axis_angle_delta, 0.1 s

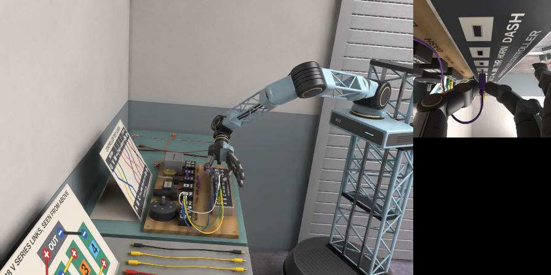R 822 12 916, 35 74 -57, -89 45 3, 5, tips 0 -15 174, 30 95 176, 0 13 177, -30 95 176. Base. Camera 1527 1373 1612, -40 -86 -32, -92 39 8

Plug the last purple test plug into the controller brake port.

position: 0.0 0.0 0.1; rotation: -0.72 0.69 -0.10 0.2; gripper: 0.0; thumb: 0.0 1.9 -0.9; index: 0.0 0.0 0.0; middle: 0.0 -3.3 -1.8; ring: 0.0 0.0 0.0
base: 0.0 0.0 0.0
